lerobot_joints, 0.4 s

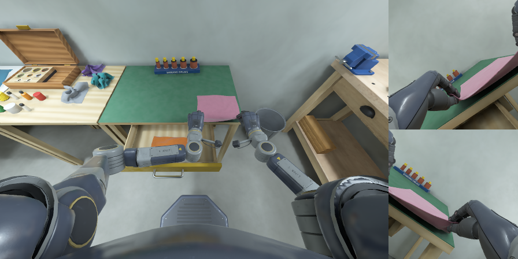R joints 92 45 -119 102 -55 -22 97, 540 -245 858, 70 6 -71, 71 6 70, 0, tips 17 45 125, 25 53 126, 7 50 125, -10 43 56, -22 42 51. L joints 20 44 -102 90 -41 -73 96, 541 -31 858, 70 -6 -71, -71 6 -70, 0, tips 14 -43 125, 23 -51 126, 9 -52 126, -10 -43 56, -22 -42 51. Torso joints 551. Base. Head 0 56. Camera 104 -1 1400, 56 0 -83, 0 -100 0
{"right_j1.pos": 91.9, "right_j2.pos": 44.7, "right_j3.pos": -118.6, "right_j4.pos": 102.2, "right_j5.pos": -54.7, "right_j6.pos": -22.1, "right_j7.pos": 97.2, "right_grip.pos": 0, "right_thumb_x.pos": 17.0, "right_thumb_y.pos": 44.8, "right_thumb_z.pos": 125.2, "right_index_x.pos": 24.7, "right_index_y.pos": 53.2, "right_index_z.pos": 126.3, "right_middle_x.pos": 7.0, "right_middle_y.pos": 49.9, "right_middle_z.pos": 125.4, "right_ring_x.pos": -10.0, "right_ring_y.pos": 43.1, "right_ring_z.pos": 55.9, "right_little_x.pos": -21.8, "right_little_y.pos": 41.8, "right_little_z.pos": 50.9, "left_j1.pos": 19.8, "left_j2.pos": 43.7, "left_j3.pos": -102.3, "left_j4.pos": 89.8, "left_j5.pos": -40.8, "left_j6.pos": -73.3, "left_j7.pos": 96.4, "left_grip.pos": 0, "left_thumb_x.pos": 13.8, "left_thumb_y.pos": -42.6, "left_thumb_z.pos": 125.1, "left_index_x.pos": 23.5, "left_index_y.pos": -50.7, "left_index_z.pos": 125.8, "left_middle_x.pos": 8.6, "left_middle_y.pos": -51.9, "left_middle_z.pos": 125.9, "left_ring_x.pos": -9.7, "left_ring_y.pos": -42.6, "left_ring_z.pos": 56.0, "left_little_x.pos": -22.0, "left_little_y.pos": -41.7, "left_little_z.pos": 51.0, "t1.pos": 550.6, "forward.pos": 0.0, "left.pos": 0.0, "turn_left.pos": 0.0, "pan.pos": -0.1, "tilt.pos": 56.0}

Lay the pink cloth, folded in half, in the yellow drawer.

{"right_j1.pos": 80.6, "right_j2.pos": 60.3, "right_j3.pos": -114.3, "right_j4.pos": 108.8, "right_j5.pos": -30.9, "right_j6.pos": -32.3, "right_j7.pos": 90.6, "right_grip.pos": 0, "right_thumb_x.pos": 17.9, "right_thumb_y.pos": 72.0, "right_thumb_z.pos": 114.0, "right_index_x.pos": 20.3, "right_index_y.pos": 39.4, "right_index_z.pos": 120.9, "right_middle_x.pos": 5.2, "right_middle_y.pos": 37.7, "right_middle_z.pos": 119.0, "right_ring_x.pos": -10.2, "right_ring_y.pos": 43.4, "right_ring_z.pos": 55.7, "right_little_x.pos": -21.5, "right_little_y.pos": 41.8, "right_little_z.pos": 50.8, "left_j1.pos": 19.5, "left_j2.pos": 49.0, "left_j3.pos": -96.3, "left_j4.pos": 96.3, "left_j5.pos": -29.5, "left_j6.pos": -74.2, "left_j7.pos": 87.3, "left_grip.pos": 0, "left_thumb_x.pos": 18.1, "left_thumb_y.pos": -68.2, "left_thumb_z.pos": 113.7, "left_index_x.pos": 19.7, "left_index_y.pos": -36.6, "left_index_z.pos": 119.5, "left_middle_x.pos": 5.5, "left_middle_y.pos": -39.9, "left_middle_z.pos": 118.9, "left_ring_x.pos": -9.8, "left_ring_y.pos": -42.8, "left_ring_z.pos": 55.8, "left_little_x.pos": -21.4, "left_little_y.pos": -41.0, "left_little_z.pos": 51.3, "t1.pos": 549.8, "forward.pos": 0.0, "left.pos": -0.2, "turn_left.pos": 0.0, "pan.pos": 0.0, "tilt.pos": 56.0}
